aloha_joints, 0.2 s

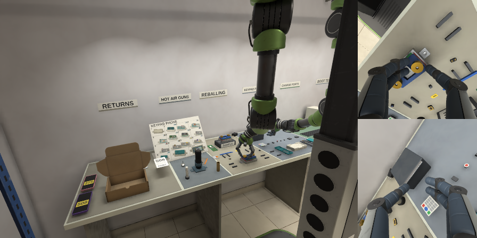R joints 22 -9 71 106 -43 24, 532 -299 893, 75 -13 -65, -55 -67 -50, 32, tips 0 -25 145, 12 24 146, -12 24 146. L joints -43 -2 74 -42 -73 -82, 382 35 833, 0 0 -100, 75 66 0, 32, tips 0 25 145, 12 -24 147, -12 -24 147. Torso joints 830. Base. Camera -428 755 1411, 91 -30 -28, -32 -94 -7
[-0.755, -0.036, 1.300, -0.735, -1.278, -1.434, 0.25, 0.000, 0.025, 0.145, 0.012, -0.024, 0.147, -0.012, -0.024, 0.147, 0.377, -0.160, 1.245, 1.858, -0.746, 0.420, 0.26, 0.000, -0.025, 0.145, 0.012, 0.024, 0.146, -0.012, 0.024, 0.146, 0.830, 0.000, 0.000, 0.000]

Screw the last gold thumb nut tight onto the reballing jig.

[-0.756, -0.036, 1.321, -0.727, -1.317, -1.423, 0.25, 0.000, 0.025, 0.145, 0.012, -0.023, 0.147, -0.012, -0.024, 0.147, 0.378, -0.160, 1.245, 1.858, -0.747, 0.420, 0.25, 0.000, -0.025, 0.146, 0.012, 0.024, 0.146, -0.012, 0.024, 0.146, 0.830, 0.000, 0.000, 0.000]
